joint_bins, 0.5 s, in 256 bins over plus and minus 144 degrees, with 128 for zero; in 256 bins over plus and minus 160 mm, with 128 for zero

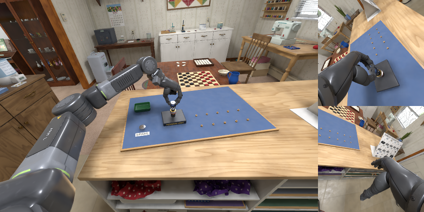R joints 9 129 28 120 111 -62 47, 428 -264 300, 0 0 -100, 100 0 0, 96, tips 15 -12 123, 21 106 124, 4 106 125, -13 107 122, -28 104 102. L joints 94 51 -71 76 97 -70 -24, 621 288 126, -1 1 -100, -69 73 1, 17, tips 15 -32 123, 24 -64 124, 6 -64 124, -10 -40 61, -21 -40 56. Torso joints 191. Base. Head 31 29. Camera 160 53 492, 66 46 -60, 52 -85 -8

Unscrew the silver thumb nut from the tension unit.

128 128 128 128 128 128 128 255 128 128 128 128 128 128 128 128 128 128 128 128 128 128 128 131 127 122 141 98 118 191 5 127 132 130 128 127 129 128 127 129 128 127 125 127 127 125 128 128 128 128 128 128
